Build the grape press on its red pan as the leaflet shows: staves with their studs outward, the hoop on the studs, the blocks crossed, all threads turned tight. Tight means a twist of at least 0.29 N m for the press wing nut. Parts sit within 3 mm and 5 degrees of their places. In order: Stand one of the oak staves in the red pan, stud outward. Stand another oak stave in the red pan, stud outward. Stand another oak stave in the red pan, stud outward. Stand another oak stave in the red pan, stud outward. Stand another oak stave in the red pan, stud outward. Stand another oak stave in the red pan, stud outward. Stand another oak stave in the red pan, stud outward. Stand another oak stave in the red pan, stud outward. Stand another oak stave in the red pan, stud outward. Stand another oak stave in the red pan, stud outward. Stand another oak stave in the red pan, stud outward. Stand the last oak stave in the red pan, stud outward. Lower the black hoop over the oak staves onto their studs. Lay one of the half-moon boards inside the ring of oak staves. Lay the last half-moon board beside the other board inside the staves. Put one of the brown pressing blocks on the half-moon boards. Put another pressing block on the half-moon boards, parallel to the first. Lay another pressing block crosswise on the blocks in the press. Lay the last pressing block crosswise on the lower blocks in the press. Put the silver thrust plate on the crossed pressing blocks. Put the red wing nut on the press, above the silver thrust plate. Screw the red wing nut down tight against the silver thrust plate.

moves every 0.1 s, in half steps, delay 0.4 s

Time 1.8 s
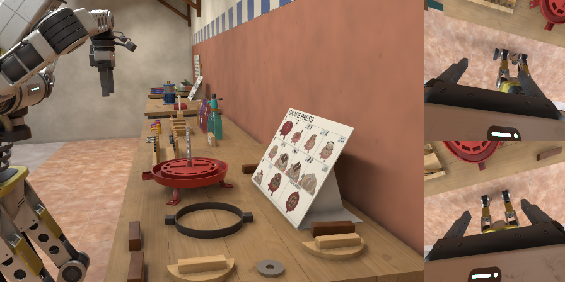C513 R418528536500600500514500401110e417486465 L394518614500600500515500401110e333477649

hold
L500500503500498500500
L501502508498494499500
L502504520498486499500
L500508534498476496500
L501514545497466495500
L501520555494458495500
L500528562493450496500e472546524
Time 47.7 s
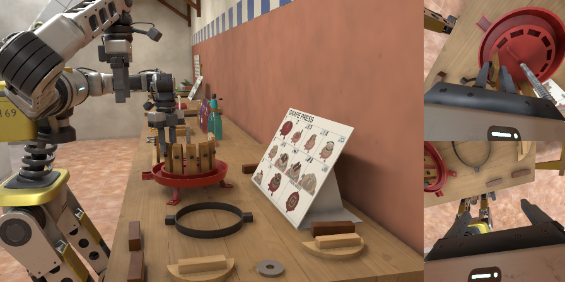C513 R448526463500600500513500401110e426504403 L461577542499600500578501562025e445524613

L500472500
L500448503500502500500
L497430513
L490434544500506500500
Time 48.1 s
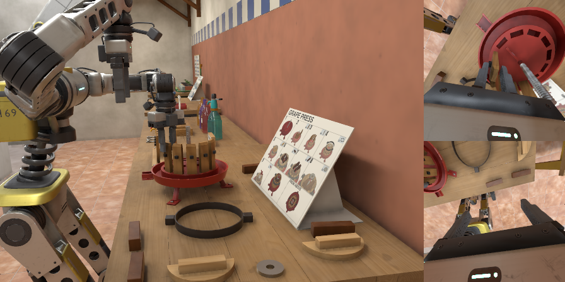C513 R448526464500600500513500401110e426504403 L461576542499600500578501562026e445524613

L481448576500512500500
L476470600500516500500
L473488613502518501500
L471502619502518501500e410504589
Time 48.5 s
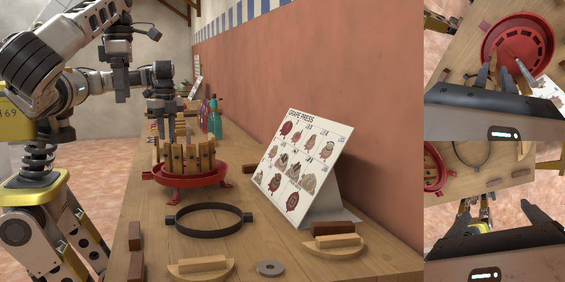C513 R448526463500600500513500401110e426504403 L461565545500600500579500561026e444519614

L471508619500518500503
L471510619500518500500
L471514619502520501500
L472514618502520501500
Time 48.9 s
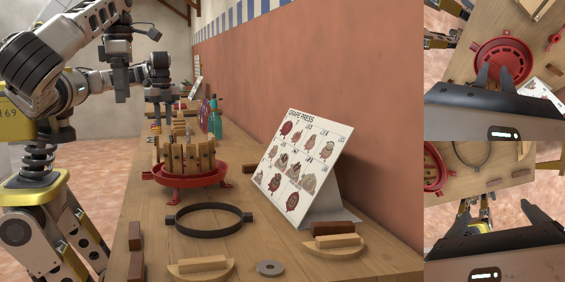C513 R448526464500600500513500401110e426504403 L456559563500600500585500552026e432518630

L471514616502518501500
L470514618500518500500
L472516618500518500500
L474522616500518500500
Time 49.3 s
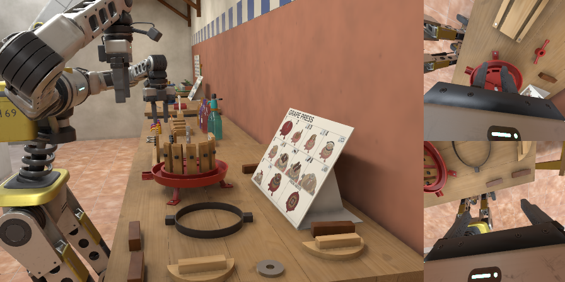C513 R447526464500600500513500401110e426504403 L450561589500600499592500540029e408520647

L475530612503518500500
L475540599503516500500
L480548580500514500500
L489548551500508500500
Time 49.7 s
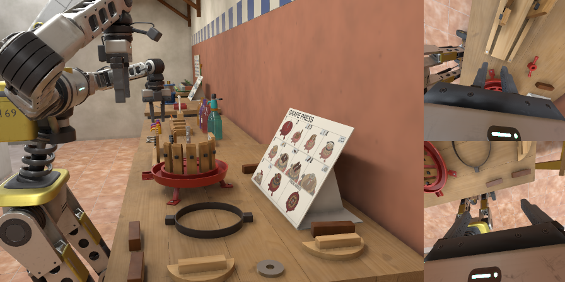C513 R447526464500600500513500401110e426504403 L443564615500600499596500527029e383522653

L494542526503504500500
L498528509
L499516502
L500508500
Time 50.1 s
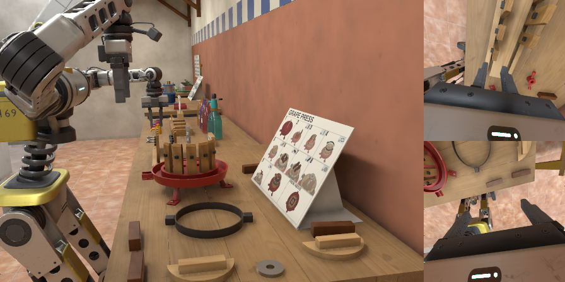C513 R447526464500600500513500401110e426504403 L438574637500600499599500515029e368522652

hold
hold
hold
L501512498
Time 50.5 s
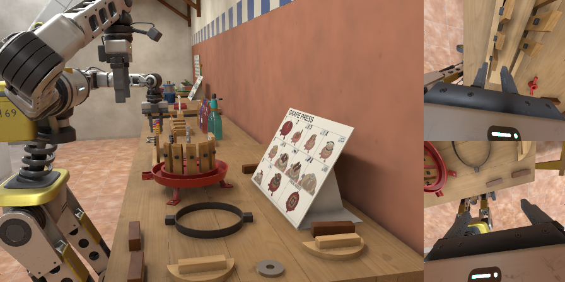C513 R447526464500600500513500401110e426504403 L437579639500600500599500514029e366521652

L501528498
L500540497
L500542497
L501532498
L500520500500500500471
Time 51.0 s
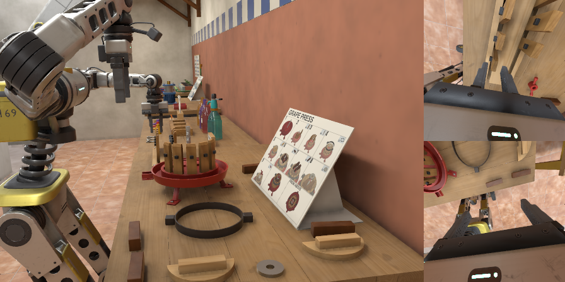C513 R447526464500600500513500401110e426504403 L437580639500600500599500514029e366521652

hold
L500502500
hold
L500498500
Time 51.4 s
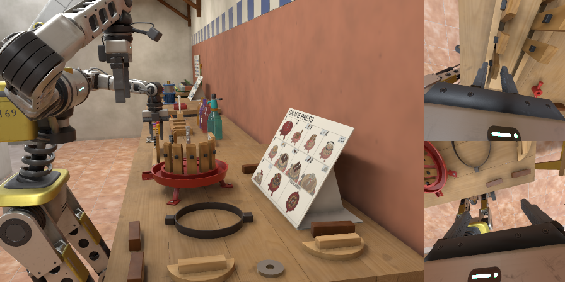C513 R447526464500600500513500401110e426504403 L437588639500600500599500514029e368522652

L500486500
L500470500
L500448500
L502432494
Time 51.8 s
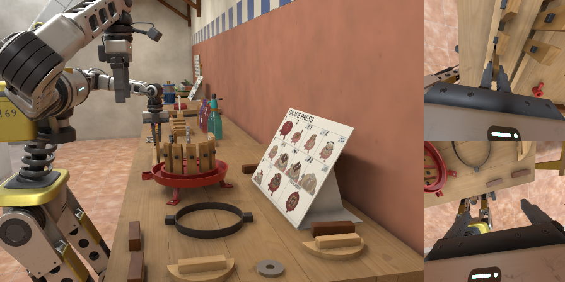C513 R448526464500600500513500401110e426504403 L438590639500600500599500514011e368522652

L507432470
L513442441
L519456412
L524468390
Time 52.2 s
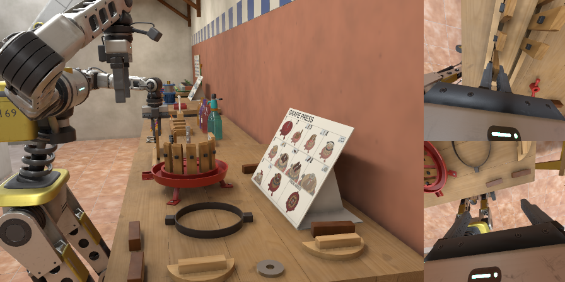C513 R448526464500600500513500401110e426504403 L438581639500600500599500514011e367521652

Re502500501 L526478381e591500500
L527484380
L527484380
L526488378497500500500
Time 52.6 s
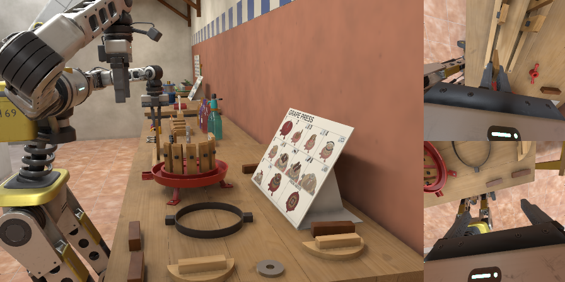C513 R447526464500600500513500401110e426504403 L441570624500600500599500514011e373522653

L526486378
L527484380e619490445
L527486380e615486434
L526490381e605484424
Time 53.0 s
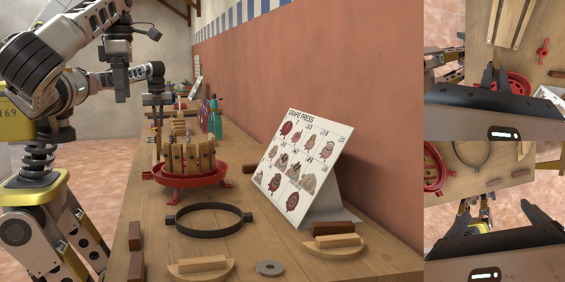C513 R447526464500600500513500401110e426504403 L447566598500600501599500514011e395522651

L522498389
L520508404
L515518432
L509528458
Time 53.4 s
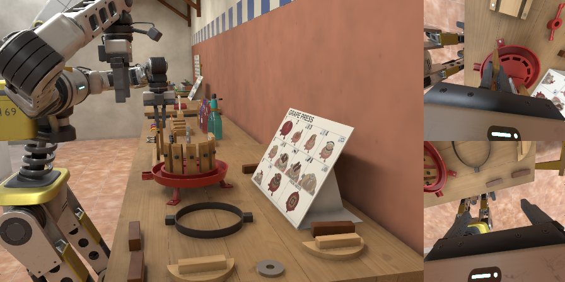C513 R448526464500600500513500401110e426504403 L453563572500600500599500514011e421520639

L505524481
L502516494
hold
hold
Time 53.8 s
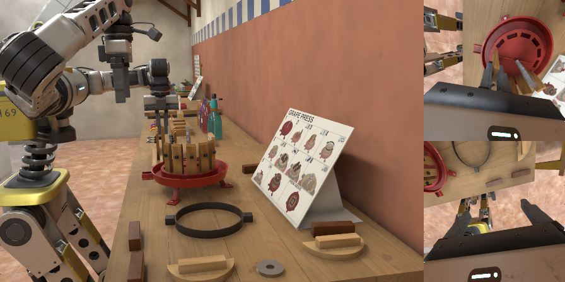C513 R448526463500600500513500401110e426504403 L456566554500600500599500514011e438520624

hold
L500512503
L500524503
L500532500
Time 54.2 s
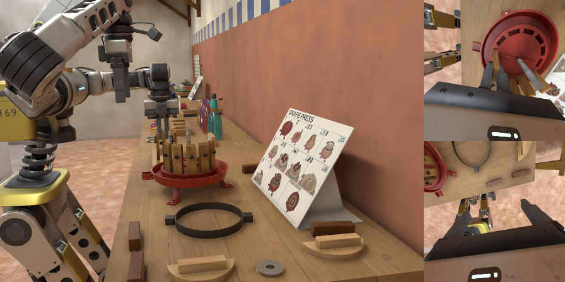C513 R447526464500600500513500401110e426504403 L457569552500600500599500514011e439522622

L501532498
L500526500
L500516500
hold
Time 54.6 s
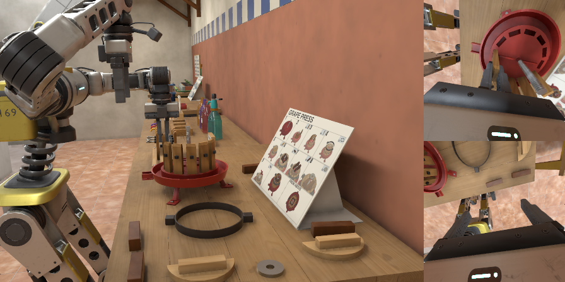C513 R447526464500600500513500401110e426504403 L457571553500600500599500514011e439523622

L500502500
hold
hold
L500502500500500500515
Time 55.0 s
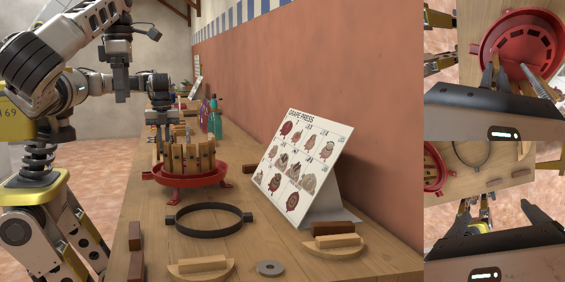C513 R447526464500600500513500401110e426504403 L457577552500600500599500514011e439526622

hold
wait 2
L500492500
L500480500
L500460503
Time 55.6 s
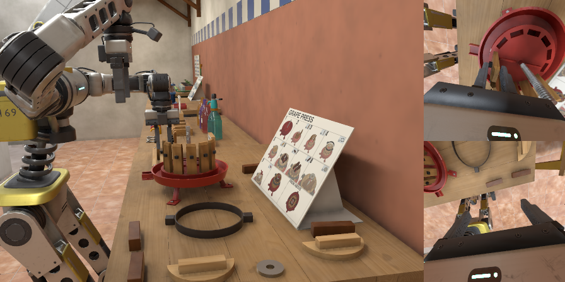C513 R448526464500600500513500401110e426504403 L457577552500600500599500514026e439526622

L501438506
L501432527
L500442562
L499464595
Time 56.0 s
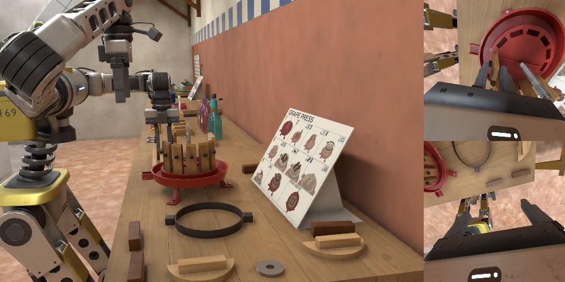C513 R448526464500600500513500401110e426504403 L457575552500600500599500514026e439525622

L499484614
L500500619
L498510621
L500516622502498501503
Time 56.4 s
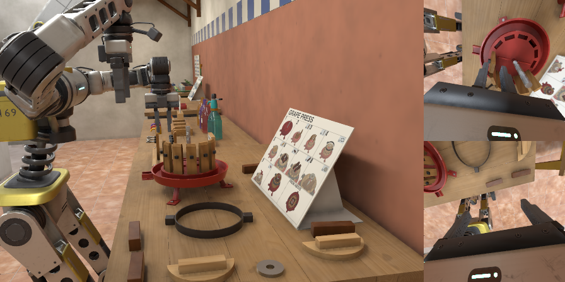C513 R448526463500600500513500401110e426504403 L457562559500600500599500514026e435519627

L500518622
L500518622
L500520622
L498520621
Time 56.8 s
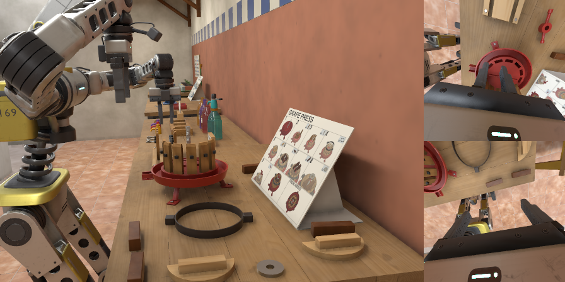C513 R448526464500600500513500401110e426504403 L456561584500600499599500514026e416521643

L498518621
L500518622
L500522622
L499526614
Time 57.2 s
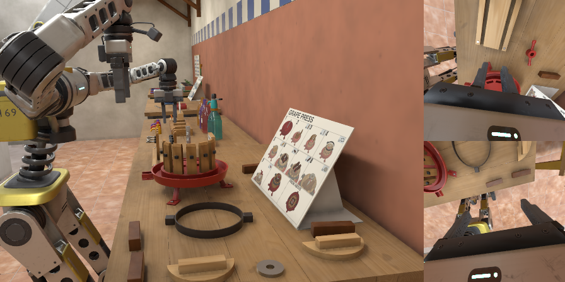C513 R447526464500600500513500401110e426504403 L456565611499600499599501515029e397523650

L499532598
L500536575
L500536547
L501530524
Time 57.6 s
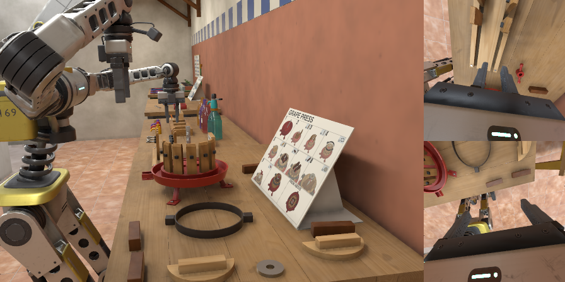C513 R447526463500600500513500401110e426504403 L456569637499600499599501515029e386523652

L501522508
L500512503501500498500
hold
hold
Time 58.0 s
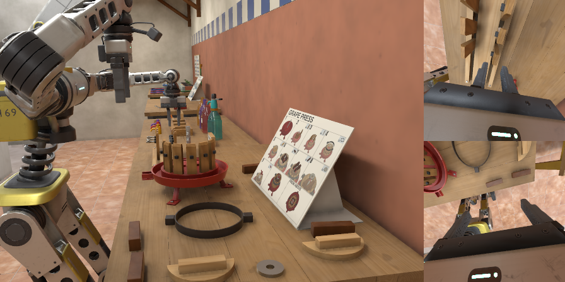C513 R448526464500600500513500401110e426504403 L455577654499600499599501515029e384524653

hold
L501514498
L500528497
L500540497
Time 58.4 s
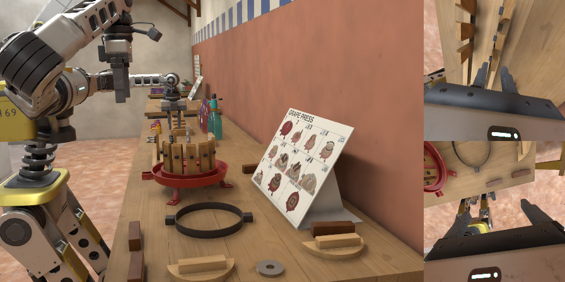C513 R448526464500600500513500401110e426504403 L456580655500600500599500515029e383525653

L498544499
L500534500501502498500
L500520500501502498471
hold
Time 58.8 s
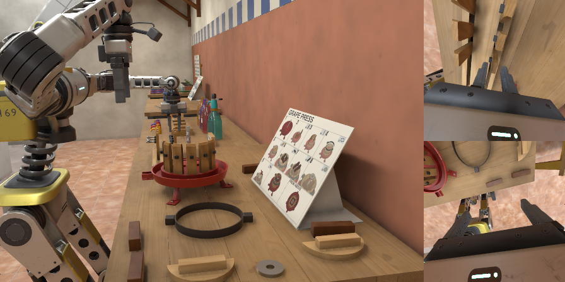C513 R448526464500600500513500401110e426504403 L456584655500600500599500515029e384525653

hold
hold
L500498500
L500486500
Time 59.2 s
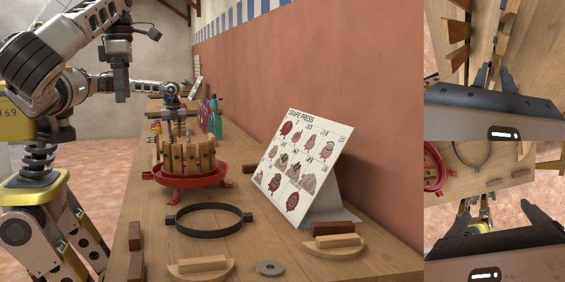C513 R447526464500600500513500401110e426504403 L455590655500600501599499514015e384526653

L501468498
L501444498500498500500
L502428494500494500500
Re498500499 L513434472500474500500e514486499
L522450448500452500500e528488500
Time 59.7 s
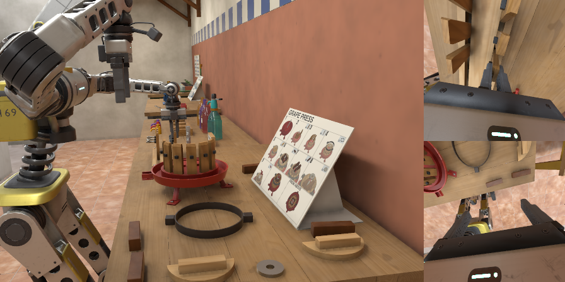C513 R448526464500600500513500401110e426504403 L455589655500600501599500514011e383526653

L532466430500436500500
L534480424499428502500
L535488420499424502500
L537490419500424500500
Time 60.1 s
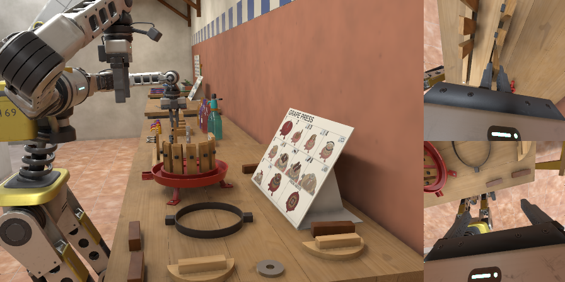C513 R447526464500600500513500401110e426504403 L456577654501600501598499518011e384524653

L537492419500424500500
L535494420500424500500
L535496420498424499500e558494481
L535494420498424499500
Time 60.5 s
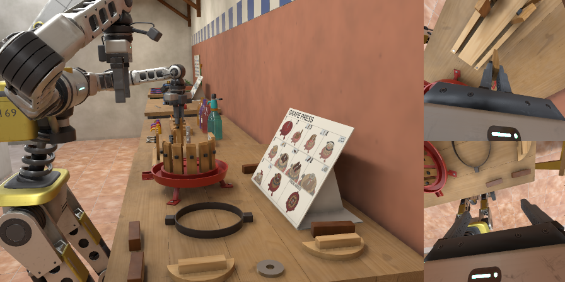C513 R448526464500600500513500401110e426504403 L464570636499600500574500568011e394523651

L534494419500424500500
L534496419500424500500
L535496420500424500500
L535494420500424500500
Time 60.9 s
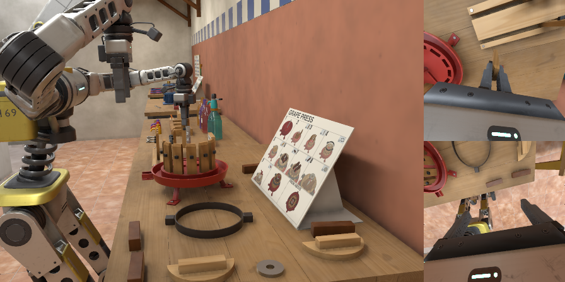C513 R448526464500600500513500401110e426504403 L472569619499600500526500596011e406523647

L537494419500424500500
L535494420500424500500
L535494420500424500500
L535494420498424499500
